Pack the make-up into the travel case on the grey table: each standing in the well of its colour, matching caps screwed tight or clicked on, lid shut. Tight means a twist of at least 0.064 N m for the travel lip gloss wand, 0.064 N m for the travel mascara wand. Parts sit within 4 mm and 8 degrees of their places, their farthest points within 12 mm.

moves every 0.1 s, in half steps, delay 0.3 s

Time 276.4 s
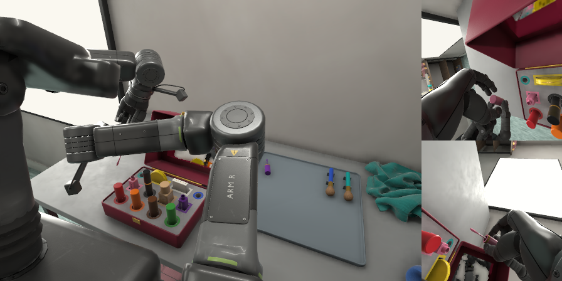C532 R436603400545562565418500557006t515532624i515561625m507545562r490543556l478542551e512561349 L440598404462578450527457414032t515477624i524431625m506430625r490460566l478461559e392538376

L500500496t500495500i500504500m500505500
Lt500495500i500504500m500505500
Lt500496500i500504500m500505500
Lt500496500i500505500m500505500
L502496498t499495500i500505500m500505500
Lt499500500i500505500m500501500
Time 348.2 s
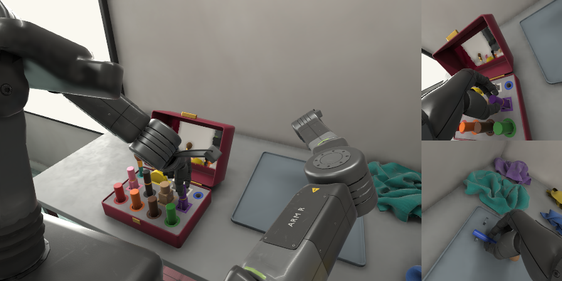C532 R596635409508598519593500463001t516535625i516558626m507545563r490543555l478542551e554573332 L482612370500600500490500401014t515469625i524440626m507440627r490460566l478461559e415517352

L496500498500558500500t501484496i499503498m499507498r500500497l501500497e430552588
L496498500498582500500i499506498m499508497l501499497e402582613
L496498502500594500500t500486496i498507498m499509497r500500497
L498500500500598498500t500485495i498508497m500509496r500500497l501499498
Ri503484494 L498500496500598498500t500484495l500500498
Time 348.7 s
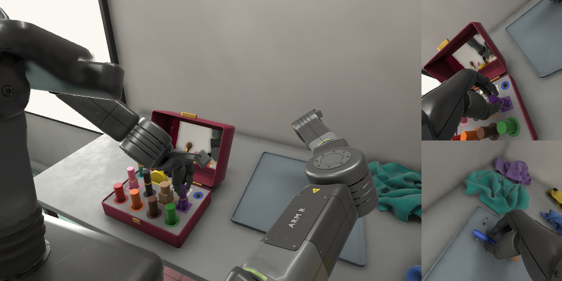C532 R596635409508598519593500463001t516535625i516558626m507545563r490543555l478542551e554573332 L482612370499600500464500407012t516467625i524440625m506440626r490460564l479461557e408522360

L498498498500590498500r500500497l500500498
L498498500500582498500i499507498l500500498
L500498500500578500500r500499497l500499498e466580540
L500498498500578500500t499486496i499506498m500508497l500499498e479612551
L498500498500582498500l500499498e495636550
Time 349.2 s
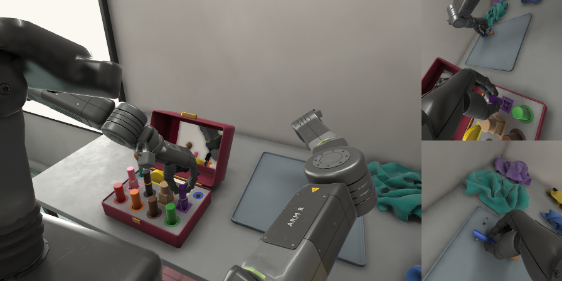C532 R596635409508598519593500463001t516535625i516558626m507545563r490543555l478542551e554573332 L481612370500600500406500465011t516467625i524441625m506441625r490460560l479460554e385539376

L496500500500590498500r499499499e516634541
L496500500502598500500t499484495i499507498m499509496l500499499
L500500498502602500500t499483495
L500500496500604500500r500499499
L500500498500604500500
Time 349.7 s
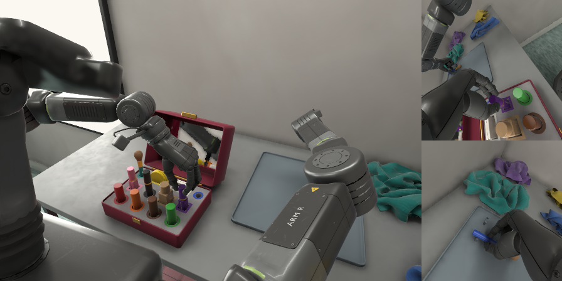C532 R596635409508598519593500463001t516535625i516558626m507545563r490543555l478542551e554573332 L481612371500600499407500537011t516467625i524441625m507441626r490459557l478459551e382567387

L500500498500604500500e596514497
L500500498502604500500e598492491
L500500498502604500500
L498500498502602500500e593478479
L498500498502604500500e583448470
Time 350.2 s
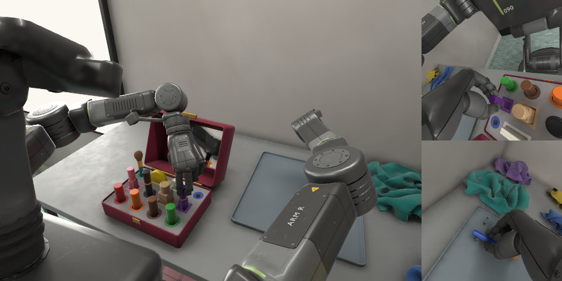C532 R596635409508598519593500463001t516535625i516558626m507545563r490543555l478542551e554573332 L481612370500600499473501596011t515467625i524441626m506441626r490458556l478458551e401578389

L498500498504604500500e576430464
L498500498504602500500e568424458
L498500500502594502500e556424455
L498498502502580502500e542428456
L496500500502554502500
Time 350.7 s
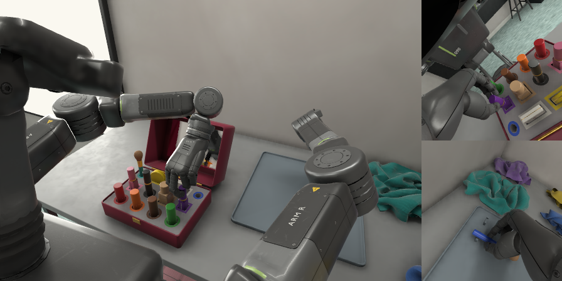C532 R596635409508598519593500463001t516535625i516558626m507545563r490543555l478542551e554573331 L482613370501600499561500579011t515467625i524441625m506441626r490458556l478458551e422569384

L496500500502524500500t499485495i498506498r500499500e509482487
Lt498488496i499505498m500508496
Lt498487496
L498498498t499485495i499506498m500509496
Lt499489497i499504499m499507498
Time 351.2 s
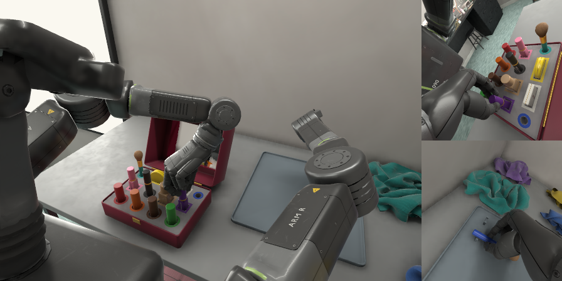C532 R596635409508598519593500463001t516535625i516558626m507545563r490543555l478542551e554573332 L482613370500600499591501541011t515467625i524441626m506441626r490457556l478458551e431556376

L498496498t500497499i499501499m500502499
Lt500501500i500499500m500499500
Lt500501500i500499500
L498496498500494500500t500502500i500498500m500498500
L498498498500468500500t500502500i500498500m500498500e493522512
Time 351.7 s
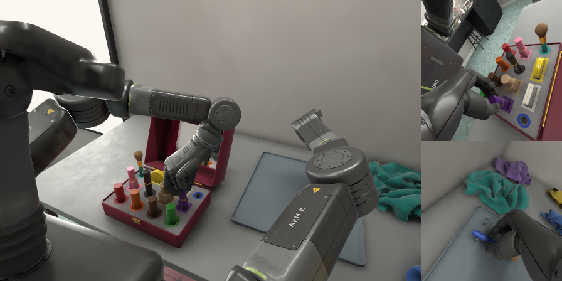C532 R596635409508598519593500463001t516535625i516558626m507545563r490543555l478542551e554573331 L482613370500600499591501541013t515468625i524441625m506440626r490457556l478458551e431555375

Re498508502 L496498500502438500500t500506500i500494500m500494500r500501502l500501501e475542525
L496498502502414500500t500504499i500494500m500494499r500502503l501502503
L496500500500400500500m500496499r500503504l501502506e445516529
L498496498500394498500r500501506l500501504
L496496498500394498500r500501505
